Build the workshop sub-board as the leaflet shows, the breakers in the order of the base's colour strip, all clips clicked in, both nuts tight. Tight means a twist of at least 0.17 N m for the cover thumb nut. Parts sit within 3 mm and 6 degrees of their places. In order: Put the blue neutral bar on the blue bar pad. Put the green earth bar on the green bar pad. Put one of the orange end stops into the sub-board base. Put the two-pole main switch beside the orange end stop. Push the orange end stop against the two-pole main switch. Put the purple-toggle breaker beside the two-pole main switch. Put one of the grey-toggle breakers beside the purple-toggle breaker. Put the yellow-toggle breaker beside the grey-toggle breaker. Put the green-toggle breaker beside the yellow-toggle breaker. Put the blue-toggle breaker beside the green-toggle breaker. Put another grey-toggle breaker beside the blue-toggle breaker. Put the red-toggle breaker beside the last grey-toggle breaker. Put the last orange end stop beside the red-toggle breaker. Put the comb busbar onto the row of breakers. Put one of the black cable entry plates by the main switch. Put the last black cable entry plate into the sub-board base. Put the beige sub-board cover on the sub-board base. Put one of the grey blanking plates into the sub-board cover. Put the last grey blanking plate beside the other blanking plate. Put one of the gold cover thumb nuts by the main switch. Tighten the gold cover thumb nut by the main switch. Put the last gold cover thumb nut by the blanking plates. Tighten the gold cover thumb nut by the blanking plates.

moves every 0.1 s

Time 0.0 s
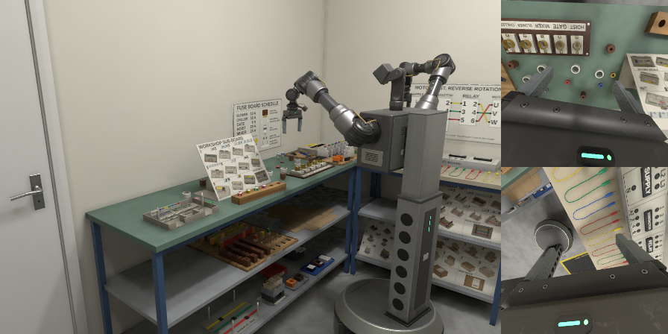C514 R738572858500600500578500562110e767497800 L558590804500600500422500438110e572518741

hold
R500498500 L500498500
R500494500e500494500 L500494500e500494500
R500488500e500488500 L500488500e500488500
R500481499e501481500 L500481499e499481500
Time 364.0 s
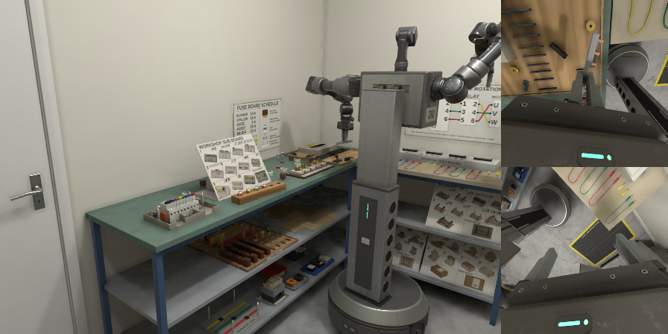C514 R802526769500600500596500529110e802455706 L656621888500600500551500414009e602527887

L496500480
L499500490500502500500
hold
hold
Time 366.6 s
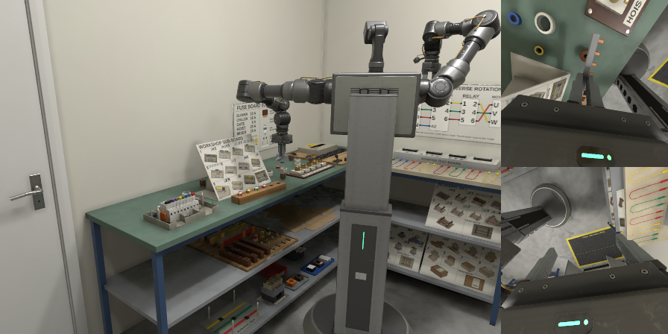C514 R724526748500600500568500574110e757455694 L538621772500600500587500450009e491527746

B428496557
L502499500 B432496553
B437497549
B441497546
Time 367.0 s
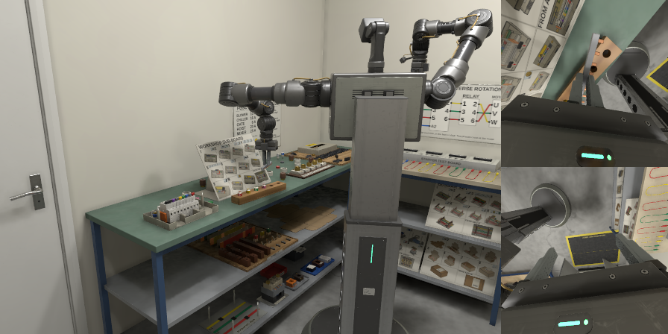C514 R705526735500600500557500582110e745455685 L518621733500600500593500463009e474527694

B447497542
L501500502 B451497538
B458498532
L501500502 B465498525
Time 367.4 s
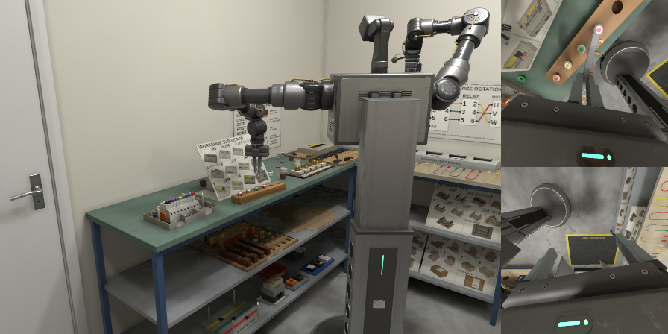C514 R690526721500600500545500589110e737455678 L505621694500600500597500476009e467527656

R502501502 B472499521
B480499515
R502501502e500497496 L501500503 B488499508
hold
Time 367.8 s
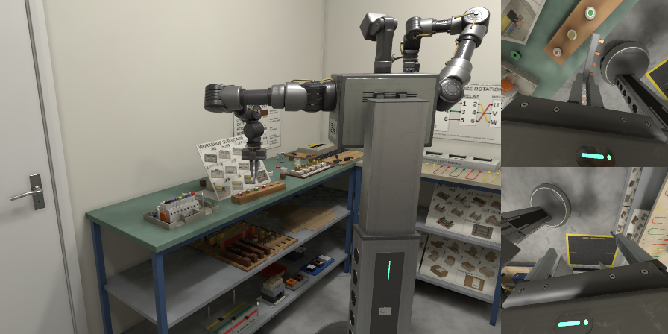C514 R686526715500600500541500591110e734455674 L502621680500600500598500480009e465527640

hold
hold
hold
hold
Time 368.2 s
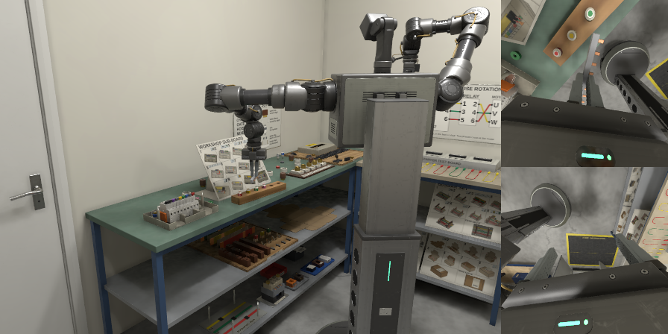C514 R686526715500600499541500591110e734455673 L502621681500600500598500480009e465527640

hold
hold
hold
hold
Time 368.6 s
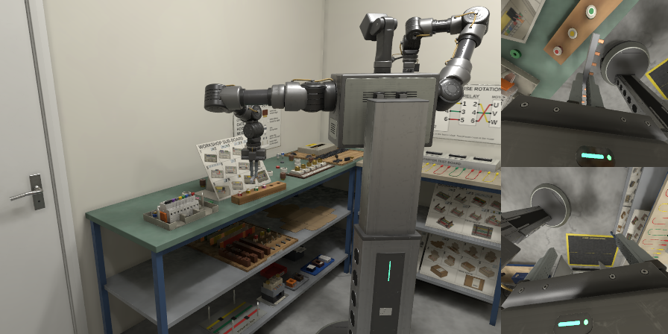C514 R686526715500600500541500591110e734455673 L502621680500600500598500481009e465527639

L495500497500495500500
L488500493500488500500
L477500485500477500500
L469500480500468500500
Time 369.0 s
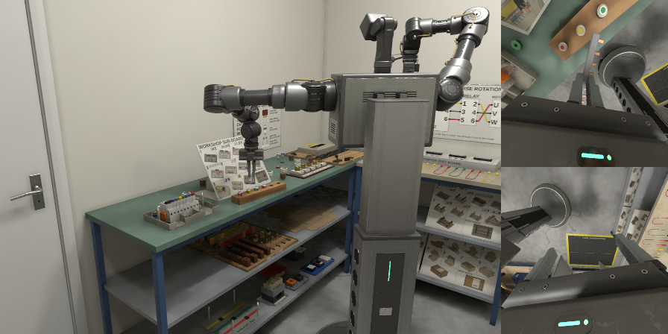C514 R686526715500600500541500591110e734455673 L499621678500600500600500491009e464528634

L462500476500461500500
L460499475500458500500
L460500475500457501500
L460500475500457501500
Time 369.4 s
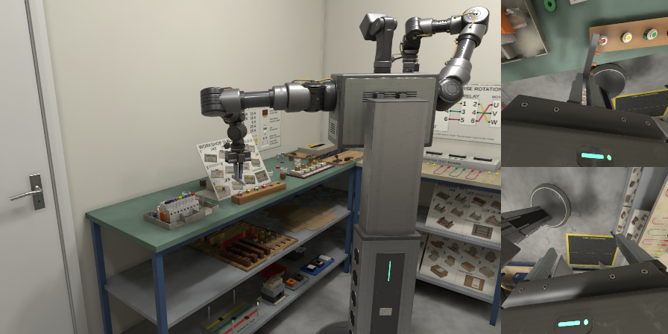C514 R686526715500600500541500591110e734455673 L482621668501600500587499550009e464529615

L460500475500458501500
L459499475500458500500e505496469
L459500475500458500500
L458500475500458500500
